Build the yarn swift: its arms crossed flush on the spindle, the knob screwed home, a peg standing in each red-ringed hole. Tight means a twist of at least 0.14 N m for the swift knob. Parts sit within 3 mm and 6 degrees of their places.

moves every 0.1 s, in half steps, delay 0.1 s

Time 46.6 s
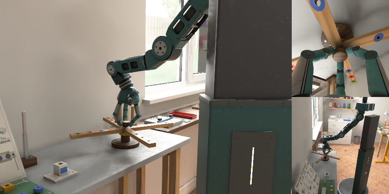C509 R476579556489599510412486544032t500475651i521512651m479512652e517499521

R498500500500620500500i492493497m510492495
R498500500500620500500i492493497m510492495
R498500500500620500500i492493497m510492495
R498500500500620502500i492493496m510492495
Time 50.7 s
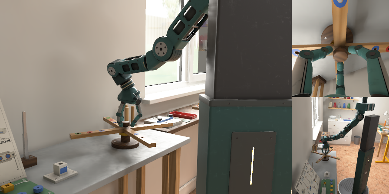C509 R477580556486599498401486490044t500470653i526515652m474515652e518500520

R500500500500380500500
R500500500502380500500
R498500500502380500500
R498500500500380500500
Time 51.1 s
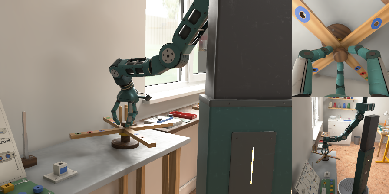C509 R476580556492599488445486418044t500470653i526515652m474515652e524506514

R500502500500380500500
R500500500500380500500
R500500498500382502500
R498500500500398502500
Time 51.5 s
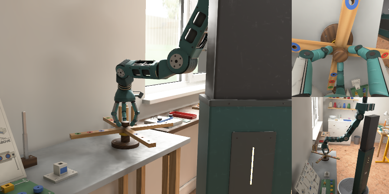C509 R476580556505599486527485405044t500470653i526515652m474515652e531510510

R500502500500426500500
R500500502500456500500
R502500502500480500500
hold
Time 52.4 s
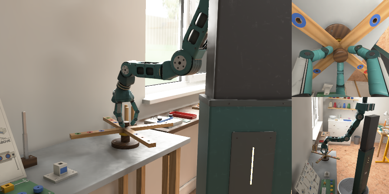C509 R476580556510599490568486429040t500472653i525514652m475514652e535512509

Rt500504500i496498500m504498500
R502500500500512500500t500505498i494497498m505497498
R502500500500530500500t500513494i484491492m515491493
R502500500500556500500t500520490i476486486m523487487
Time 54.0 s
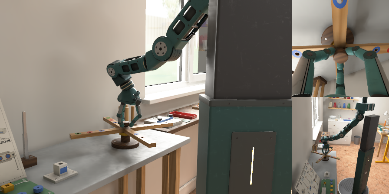C509 R477580556487599502402487513030t500477651i520512651m479512651e518500520

R498496500500620502500
R498496500500620500500
R498496500500620500500
R498496500500620502500
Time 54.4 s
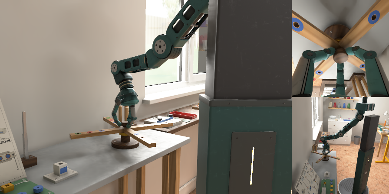C509 R476580556494599512447487583030t500477651i520512651m479512651e518498524

R498496500502620502500
R498496502502620502500
R498496502500620502500
R498496502500620502500
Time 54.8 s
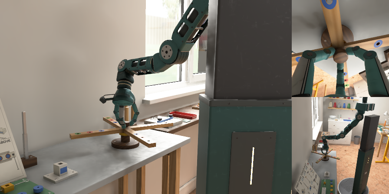C509 R476580556504599514519486597030t500477651i520512651m479512651e525502522

R500496502502620500500
R500496502502620500500
R500496502502620500500
R502496502502620500500
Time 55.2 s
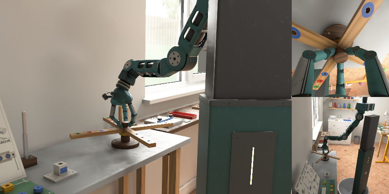C509 R476580556513599506587486548030t500477651i520512651m479512652e532508517

R502496502502618500500
R502496500502602500500
R502494500502574500500
R500494500500544500500
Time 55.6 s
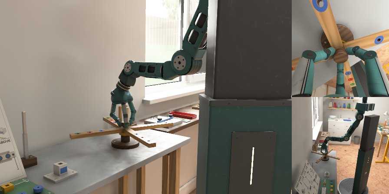C509 R476580556513599495592486463030t500477651i520512651m479512651e535511511

R500494500500520500500
Rt500521490i473486484m528483482
hold
hold
Rt500511496i486492494m515491493
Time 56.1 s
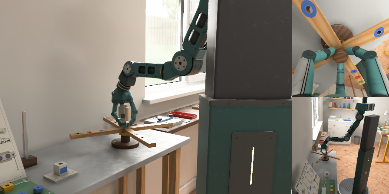C509 R476580556512599493586487450030t500477651i520512651m479512651e536512510

R500494498500496498500t500500499i499500500m501500500
R500496498500480498500t500499500i501500500m499500500
R500498498500458498500t500499499i501500499m499501499
R502498498498426498500t500499500i501500499m499501499
R503500497498400500500t500498500i501501499m498501500
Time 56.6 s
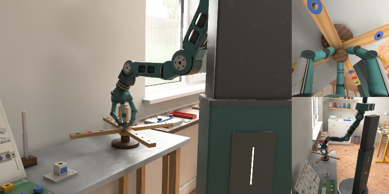C509 R476580556513599495592486464036t500474652i523513652m477513652e535511511

R502502498498386500500t500498500m498501500
R502502498500382500500
R500500500500380500500
R502500500500380500500i501501500
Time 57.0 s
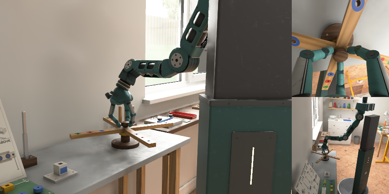C509 R476580556513599506591485539039t500472652i524514651m475514652e533509515

R500498500498380500500t500499500
R502500500498380500500t500498501i502501501m499501501
R502500500500380500500
R502500500500380500500
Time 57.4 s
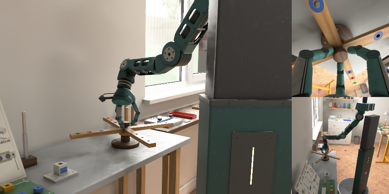C509 R476580556504599514528486595041t500471652i525514652m475515652e526504521

R500498500500380498500t500499500
R500498502500380498500
R500500500500380500500
R500500500498380500500i501500500
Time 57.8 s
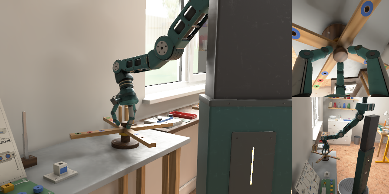C509 R477580556492599512445486582044t500470652i526515652m474515653e519498524

R500498500500380498500
R500498502500380500500
R500500500500382500500
R500500502500382500500
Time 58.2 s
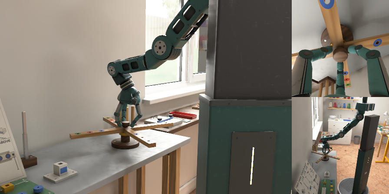C509 R476580556486599501402486511044t500469652i527515652m474515653e518499520

R500500500502380500500
R500502500502380500500
R500500500500380500500
R498500500500380500500
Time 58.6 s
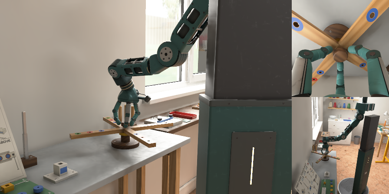C509 R476580556490599490428486432044t500469652i527515652m474515653e523505514

R500500500500380500500
R500500500500380500500
R500500500500382500500
R500500500500388502500
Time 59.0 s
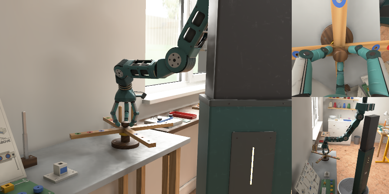C509 R476580556502599485507485401044t500469652i527515652m474515653e530510510

R500500500500412502500
R500500500502440502500
R500500500500468500500
hold
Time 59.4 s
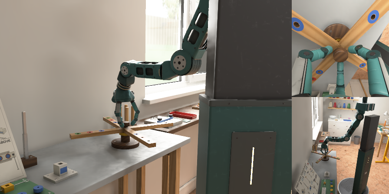C509 R476580556509599490565486425044t500469652i527515652m474515653e534512509

hold
hold
Rt500505500i496498500m505497500
R502500500500502500500
Rt500505500i496498500
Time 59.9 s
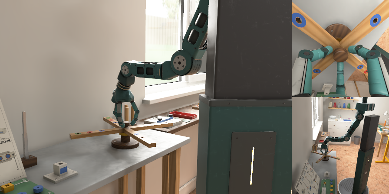C509 R476580556510599490569486429043t500470652i526515652m474515653e535512510

R500500500500504500500t500504500i496497500m504498500
R500500500500518500500t500504499i495497498m506496498
R500500502500540500500t500510496i487492494m514492493
R502500500500574500500t500515493i481489490m520488489
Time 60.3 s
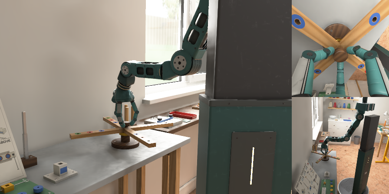C509 R476580556510599489566486427035t500475653i523513653m478513653e534512509

R502500500500602500500t500514494i483490491m519489490
R502498502502614500500t500514494i482490491m519489490
R502498500502618498500t500516492i480489489m521488488
R502498500500620498500t500518491i478487487m524486486
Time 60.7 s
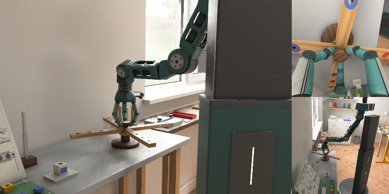C509 R476580556501599486505486401031t500476652i521512652m479512652e531510510

R502498500500622500500
R502498500500620500500t500520491i476486486m526485485
R502498498500620500500t500520490i475485485m527484483
R502498498500620500500i474485484
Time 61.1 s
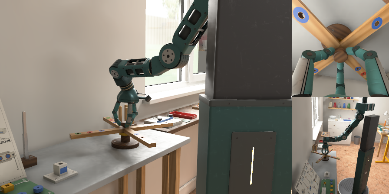C509 R476580556490599491427486433031t500476651i521512651m479512652e523505514

R502496498500620500500
R500496498498620500500i475486485
R500496498498620500500
R500496498500620500500
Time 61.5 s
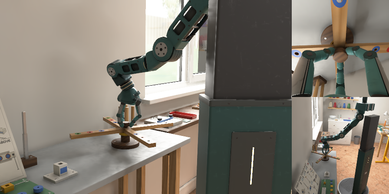C509 R476580556486599501401486502030t500476651i521512651m479512652e518499520

R500496498500620500500
R500496498500620500500
R498496498500620502500
R498496498500620502500
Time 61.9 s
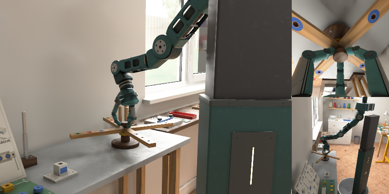C509 R476580556493599512447486584030t500476651i521512651m480512652e519498524

R498496500500620502500
R498496500500620502500
R498496500500620502500
R498496500500620502500
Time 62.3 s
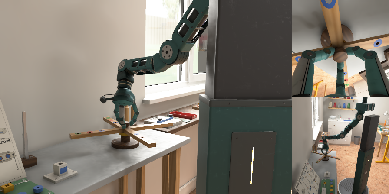C509 R476580556505599514530486594031t500476651i521512651m480512652e526503522

R498496500500620500500
R498496502500620500500
R498496502502618500500
R500496502502618500500
